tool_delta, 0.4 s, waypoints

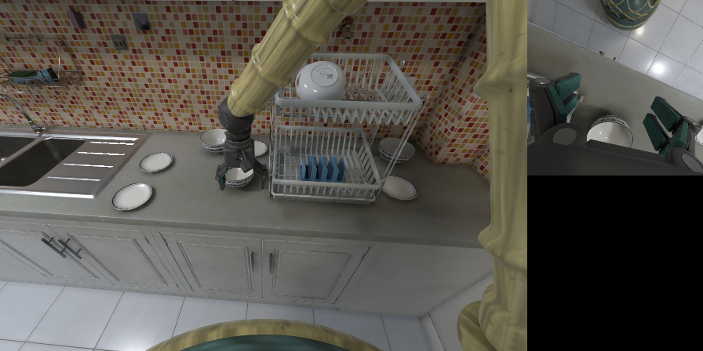R -65 467 482, 0 100 0, -100 0 -3, 107. Base. Camera 1495, 0 67 74, 100 0 0

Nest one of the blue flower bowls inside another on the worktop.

R511402503501499494490 B500500500
